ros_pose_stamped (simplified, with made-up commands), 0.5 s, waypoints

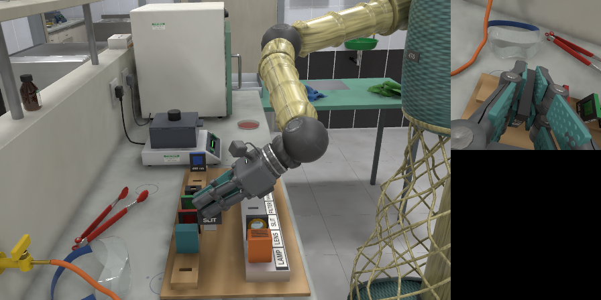R 813 380 163, 82 -8 -57, -9 -100 0, 10. Camera 834 1053 580, -8 -91 -41, -99 10 -3
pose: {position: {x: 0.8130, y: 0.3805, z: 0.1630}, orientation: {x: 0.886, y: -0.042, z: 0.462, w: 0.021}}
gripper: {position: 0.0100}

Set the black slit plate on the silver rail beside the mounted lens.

pose: {position: {x: 0.7277, y: 0.2984, z: 0.1474}, orientation: {x: 0.886, y: -0.044, z: 0.460, w: 0.024}}
gripper: {position: 0.0061}
